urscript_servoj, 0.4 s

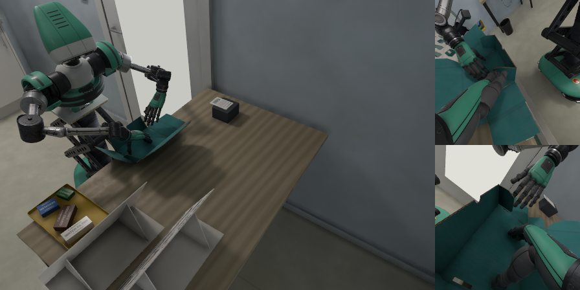R joints 107 42 -106 94 122 -48 -52, 515 -54 835, 2 2 -100, 1 100 2, 96, tips 15 -10 123, 21 106 124, 4 106 125, -13 107 121, -28 105 102. L joints 55 43 -29 109 82 -103 -41, 461 180 885, -1 21 -98, -2 98 21, 30, tips 55 -104 74, 27 -145 93, 4 -153 102, -17 -145 98, -40 -123 85. Torso joints 179. Base. Camera 1517 -763 1931, -42 59 -69, 82 57 -1
servoj([1.8636, 0.7282, -1.8544, 1.6440, 2.1330, -0.8454, -0.9106]) # right
rq_move(0) # right
set_thumb([0.015, -0.010, 0.123]) # right
set_index([0.021, 0.106, 0.124]) # right
set_middle([0.004, 0.106, 0.125]) # right
set_ring([-0.013, 0.107, 0.121]) # right
set_little([-0.028, 0.105, 0.102]) # right
servoj([0.9524, 0.7482, -0.5074, 1.9030, 1.4267, -1.7955, -0.7189]) # left
rq_move(175) # left
set_thumb([0.055, -0.104, 0.074]) # left
set_index([0.027, -0.145, 0.093]) # left
set_middle([0.004, -0.153, 0.102]) # left
set_ring([-0.017, -0.145, 0.098]) # left
set_little([-0.040, -0.123, 0.085]) # left
set_torso([0.179])
set_base([0.000, 0.000, 0.0000])

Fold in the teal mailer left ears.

servoj([1.8553, 0.7060, -1.8714, 1.6249, 2.1208, -0.8466, -0.9016]) # right
set_thumb([0.016, -0.008, 0.124]) # right
set_middle([0.001, 0.108, 0.126]) # right
set_ring([-0.012, 0.106, 0.121]) # right
set_little([-0.028, 0.105, 0.103]) # right
servoj([0.9720, 0.9316, -0.4581, 1.8759, 1.6243, -1.6791, -0.7137]) # left
set_index([0.027, -0.143, 0.096]) # left
set_ring([-0.018, -0.145, 0.097]) # left
set_base([0.000, 0.000, -0.0002])
